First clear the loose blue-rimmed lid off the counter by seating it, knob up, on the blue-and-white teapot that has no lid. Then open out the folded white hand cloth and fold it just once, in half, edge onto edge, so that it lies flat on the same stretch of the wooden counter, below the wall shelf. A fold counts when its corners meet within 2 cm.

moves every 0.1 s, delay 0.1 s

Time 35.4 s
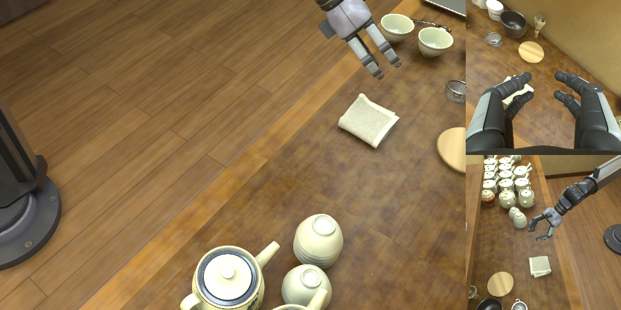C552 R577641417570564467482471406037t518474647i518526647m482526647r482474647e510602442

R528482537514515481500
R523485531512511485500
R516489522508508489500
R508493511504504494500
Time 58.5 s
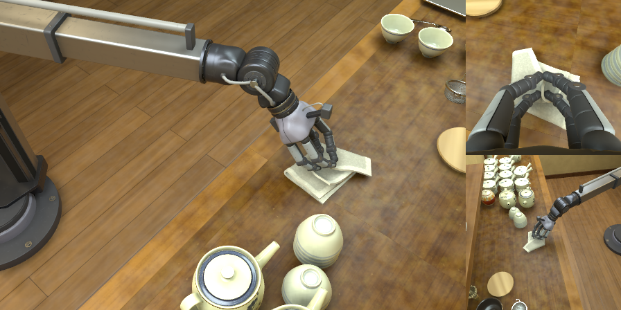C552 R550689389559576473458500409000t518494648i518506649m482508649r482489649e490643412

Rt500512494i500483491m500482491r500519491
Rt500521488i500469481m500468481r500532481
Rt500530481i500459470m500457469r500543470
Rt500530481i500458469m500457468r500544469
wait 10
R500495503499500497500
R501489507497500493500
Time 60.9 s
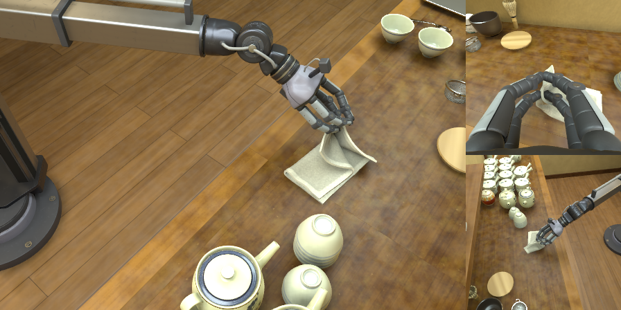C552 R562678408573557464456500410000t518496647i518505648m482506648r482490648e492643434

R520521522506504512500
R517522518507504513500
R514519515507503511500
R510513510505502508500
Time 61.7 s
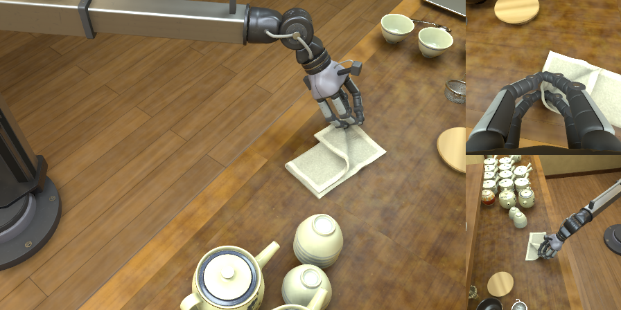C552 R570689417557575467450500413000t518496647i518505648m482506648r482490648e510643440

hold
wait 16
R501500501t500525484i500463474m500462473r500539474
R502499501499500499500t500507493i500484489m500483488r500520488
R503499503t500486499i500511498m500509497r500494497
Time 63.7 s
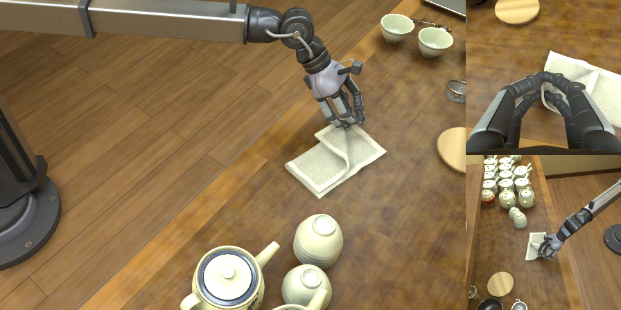C552 R570688418557575467450500413000t518495647i518505647m482507648r482490648e510642441

R504500504t500480500i500521499m500519499r500484499
R505500506t500482501m500521500r500481500
R505499508500500499500t500489501m500516501r500486501
R505496511499500498500m500506500r500495500
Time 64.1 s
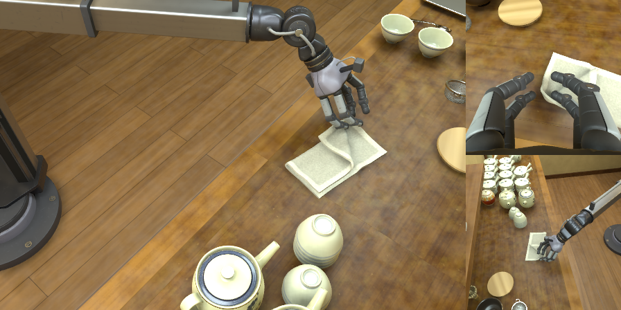C552 R572688420558574466450500413033t518475647i518524646m482526647r482474647e511643443

R505493512497500496500
R503489511496500494500m500499500
R499485510495500492500
R494483508495500490500m500499500
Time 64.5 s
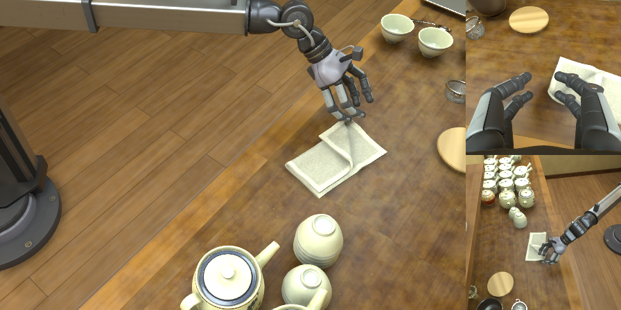C552 R573684425564567463450500413036t518474647i518526647m482527647r482473647e509643450

R491482506495500491500
R493489503496500494500
hold
hold
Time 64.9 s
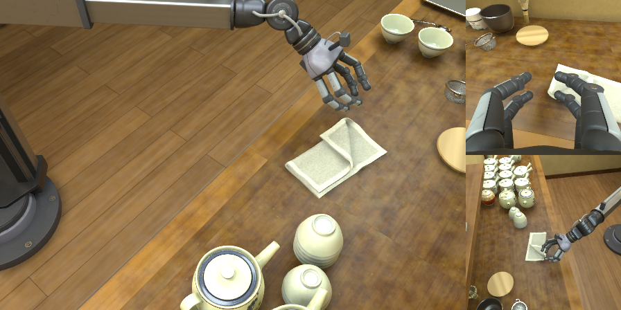C552 R571679426570559459450500413036t518474647i518526647m482526646r482473647e503643453

hold
R500499500
hold
R499500498500498500500
R497500496500493501500
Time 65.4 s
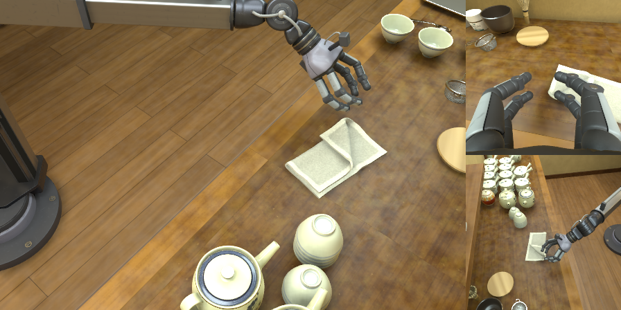C552 R571679426571558460451500413036t518474647i518526647m482526646r482473647e502643452

R494500493501489501500
R493500492501485500500
R492501490500483500500
R492501490500482501500
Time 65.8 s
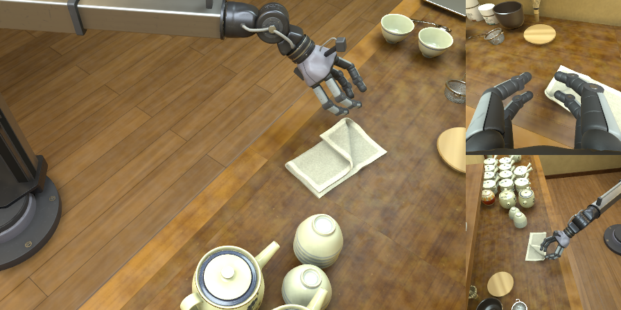C552 R568679423577559475469500405036t518474647i518526646m482526646r482473647e496643441

R491502490500482501500
R492502490500482501500
R492502490500482501500
R493502490500482501500
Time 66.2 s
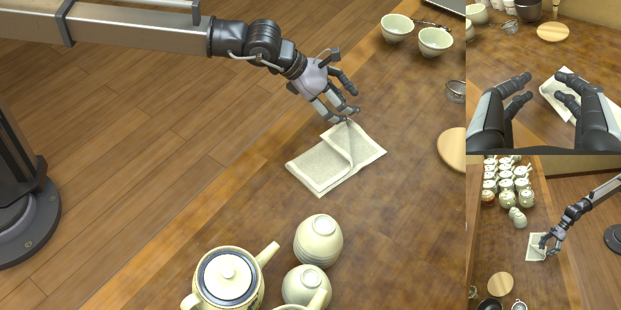C552 R565680419579561496495500400036t518474647i518526646m482526646r482473647e491643426

R493503489500482501500
R493504490500482502500
R493505489500483503500
R494505490500483504500
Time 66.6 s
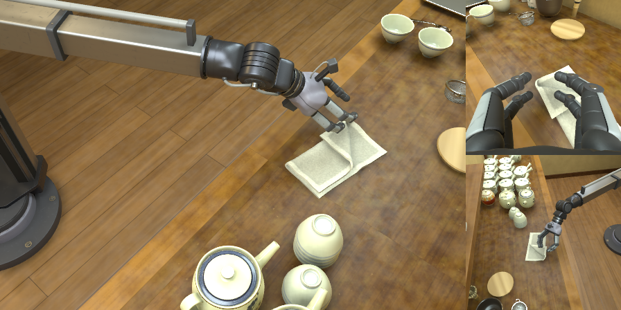C552 R562681415576563516521500402036t518474647i518526646m482526646r482473647e491643412

R496508491498484506500
R498514494497486509500
R500516496496490511500
R501516498496494510500
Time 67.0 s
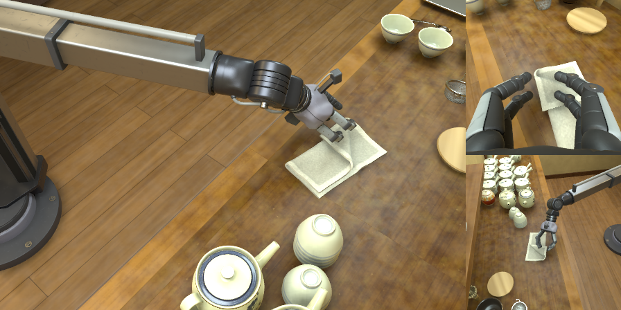C552 R560687413564572528540500408036t518474647i518526646m482526646r482473647e497643402

R501510500497498507500
R500505500
hold
hold
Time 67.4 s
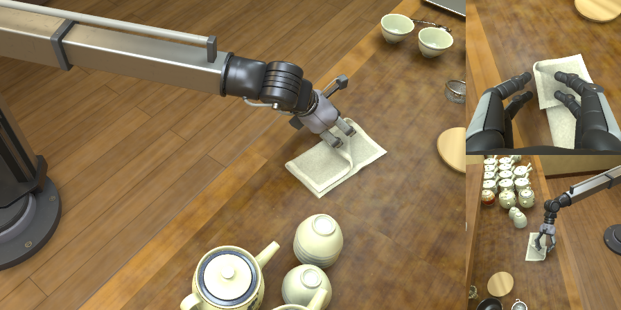C552 R560689413559576527542500409036t518474647i518526646m482526646r482473647e500643403

hold
Rt500505500i500495500m500495500r500505500
hold
Rt500505500m500495500r500505500
Rt500505500i500495500m500495500r500505500
Rt500505500i500495500m500495500r500505500
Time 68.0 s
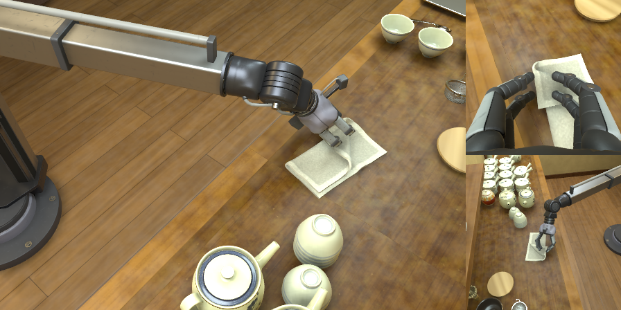C552 R560689413559576527542500409025t518480647i518521646m482521647r482479647e500643403

Rt500505500i500495500m500495500r500505500
Rt500505500i500495500m500495500r500505500
Rt500505500i500495500m500495500r500505500
Rt500505500i500495500m500495500r500505500
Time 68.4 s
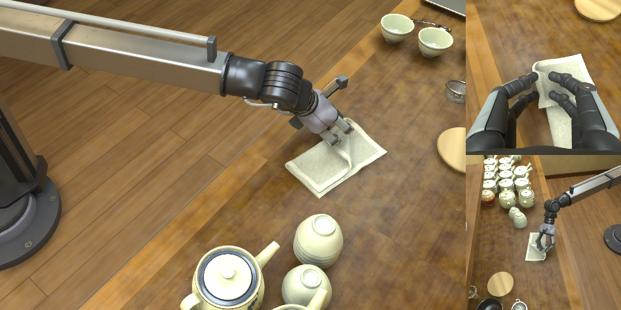C552 R560689413559576527542500409012t518486647i518515647m482515647r482485647e500643403

Rt500505500i500495500m500495500r500505500
Rt500505500i500495500m500495500r500505500
Rt500505500i500495500m500495500r500505500
Rt500505500i500495500m500494500r500506500
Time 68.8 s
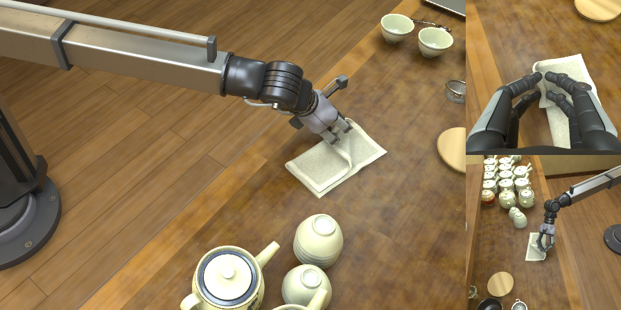C552 R560689413559576527542500409000t518493647i518509647m482510647r482490647e500643403

Rt500505500i500495500m500494500r500506500
R500500499t500506500i500494500m500494500r500506500
Ri500493499m500493499r500508499
Rt500503498i500496498m500495498r500505498
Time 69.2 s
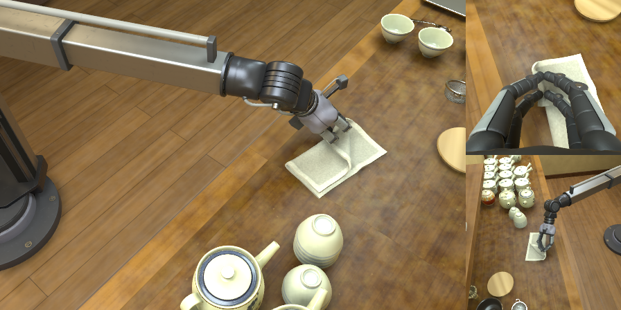C552 R560689412559576527542500409000t518495648i518508649m482508649r482492649e500643403

R501500500t500511494i500484492m500484492r500516492
R501500499t500521488i500471483m500471483r500529483
Rt500529482i500460473m500460472r500540472
R500500499t500530481i500459470m500460471r500540471
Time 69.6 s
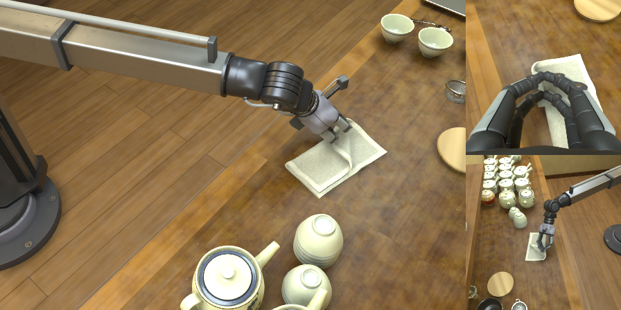C552 R561689412559576527542500409000t518498647i518507648m482505647r482495647e500643402

Rt500529481
Rm500461471
R500500499
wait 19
Rt500526482i500461472m500463473r500537473
Rt500511492i500478486m500480487r500520487
Rt500488499i500505497m500507498r500493498
Rt500482500i500519500m500521500r500479500
Rt500482501i500520501
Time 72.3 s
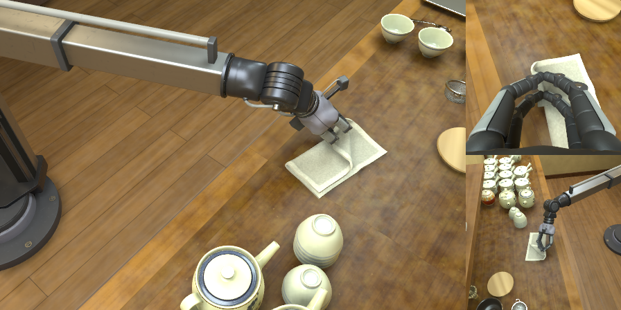C552 R561689412559576527542500409000t518492646i518507645m482507645r482493645e500643402

Rt500486501r500484501
Rm500507500
hold
hold
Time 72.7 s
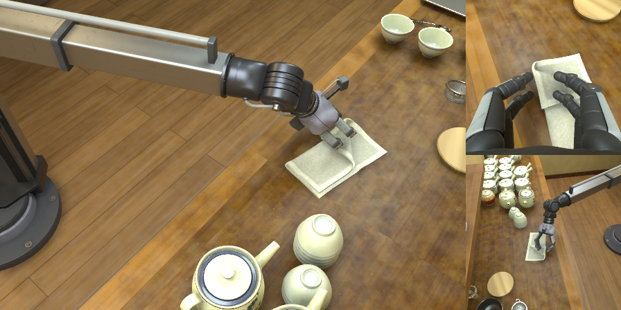C552 R561689412559576527542500409035t518475647i518526647m482525647r482474647e500643402

Rt500499500
R500501501497500500500
R499502505491500498500
R498503507486500498500
R498504507485500500500
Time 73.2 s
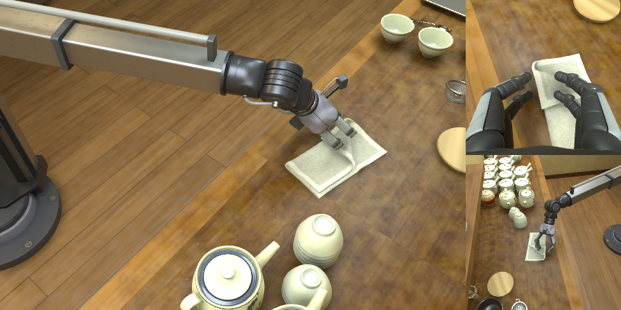C552 R560690413560577521542491410036t518474647i518526647m482526646r482474647e499643408

R500504504488501501500
R500502501494501501500
hold
hold
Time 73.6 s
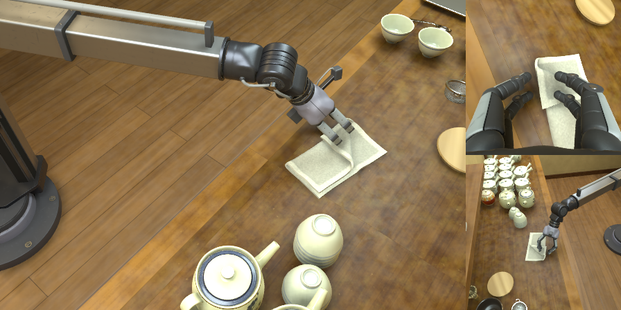C552 R560691414560579509541479411036t518474647i518526647m482526646r482474647e499643414

Rt500502500i500498500m500499500r500502500
R500500501t500506500i500494500m500495500r500505500
hold
Rt500506500i500494500m500495500r500505500
R501499500t500506500i500494500m500495500r500505500
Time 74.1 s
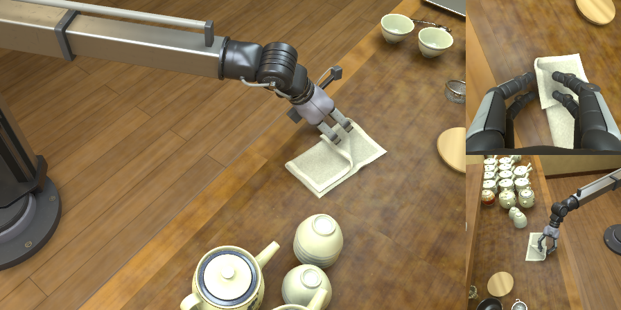C552 R560692414560579509541479411025t518480647i518521647m482522647r482478647e499643414

R501499499t500506500i500494500m500495500r500505500
Rt500506500i500494500m500495500r500505500
R500500499500500499500t500506500i500494500m500495500r500505500
Rt500506500i500494500m500495500r500505500
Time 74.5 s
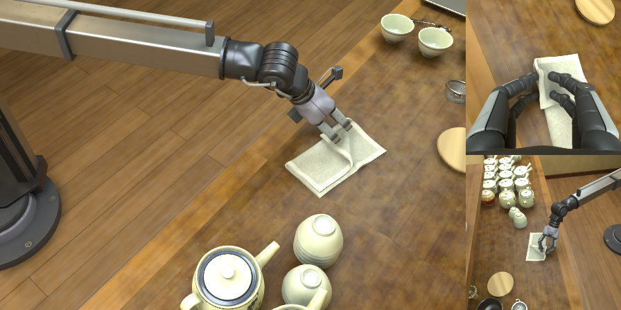C552 R560691414560579509541479411010t518487647i518514647m482517647r482484647e499643414

Rt500506500i500494500m500495500r500505500
R500499500t500506500i500494500m500495500r500505500
R500499499501500500500t500506500i500494500m500495500r500505500
Rt500506500i500494500m500494500r500505500
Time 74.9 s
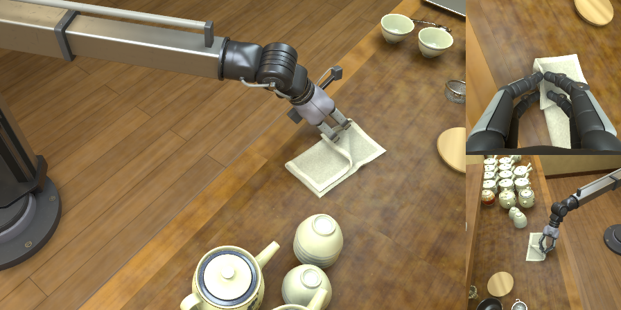C552 R560691413561579510541479411000t518494647i518508648m482512647r482490647e498643413

Rt500506499i500493499m500494500r500505500
Ri500492499m500494500r500506500
Rm500492499r500507499
Rm500491499r500508499
Rt500508496i500487494m500489495r500511495
R500499501500500499500t500519490i500471484m500474485r500526486
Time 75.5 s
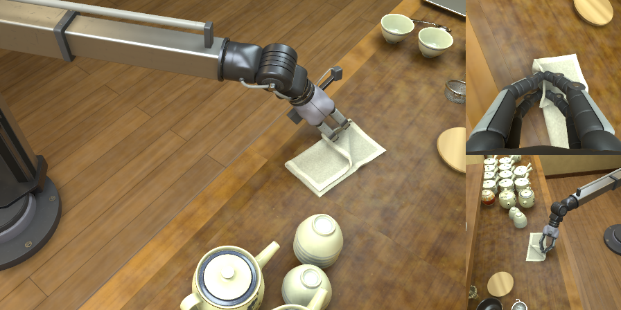C552 R560691413561579510541480411000t518495648i518507650m482509649r482491649e498643413

R500495501503500497500t500528482i500459471m500461473r500539473
R500491502506501494500t500531480i500456467m500457469r500542469
R499486503508505491500
R499483506509508490500
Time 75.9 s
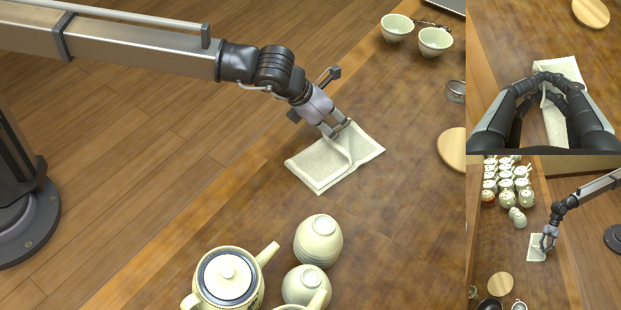C552 R560688414566574513539482409000t518497647i518506649m482509648r482492648e495643412

R499482509509511490500
R499484509508512491500
R499485510507514491500
R500486511505515492500
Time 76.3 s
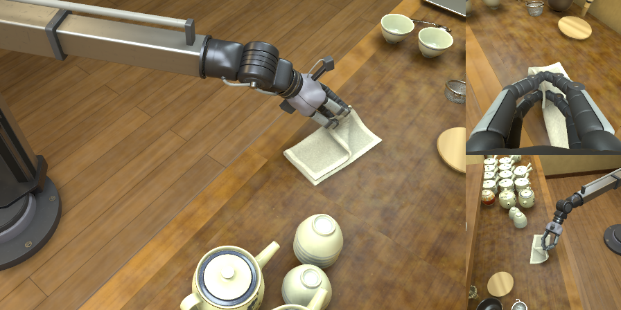C552 R560681417577563510521490403000t518497647i518506649m482509648r482493648e487643418

R500489512504516494500
R500492511504517495500r500541470
R500493512503517496500
R501494512502517497500
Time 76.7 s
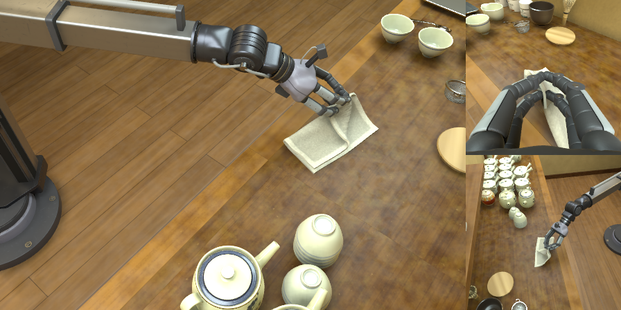C552 R560677422583555495497496400000t518497647i518506649m482509648r482493648e484643431

R501495511502518497500
R501496511502518497500
R500498511502518498500
R500500511501518499500
